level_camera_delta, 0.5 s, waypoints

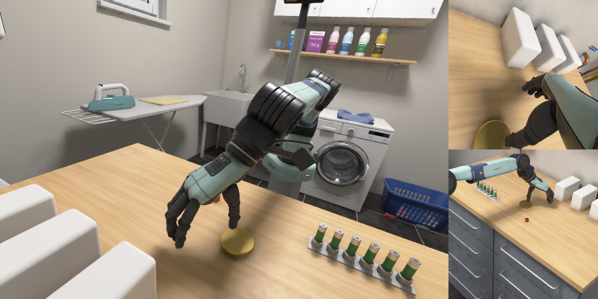R 1 273 286, 0 100 0, -89 0 -45, 88, tips 15 -4 124, 21 98 126, 4 99 125, -12 99 122, -28 99 105. Camera 313, 4 38 92, 99 -11 0

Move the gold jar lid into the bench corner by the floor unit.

R556513515500500500501t500500500m500500500r500500500l500500500
